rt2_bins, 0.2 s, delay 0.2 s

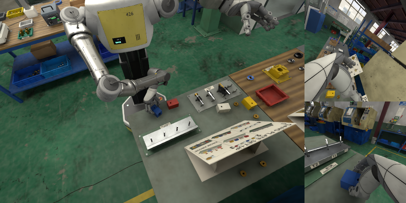R 395 83 29, 36 23 -90, 53 -85 0, 38, tips 14 24 133, 25 78 135, 7 78 135, -10 43 68. L 428 519 528, 91 19 -38, 23 -97 7, 104, tips 9 10 133, 25 -112 135, 6 -113 135, -11 -113 131. Base. Camera 886 43 880, -55 3 -84, 18 98 -9

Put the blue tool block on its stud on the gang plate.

0 130 128 135 128 128 138 198 128 128 128 128 128 128 128 128 128 128 128 126 128 128 128 128 128 128 0 128 128 128 128 128 128 128 128 128 128 128 128 128 128 128
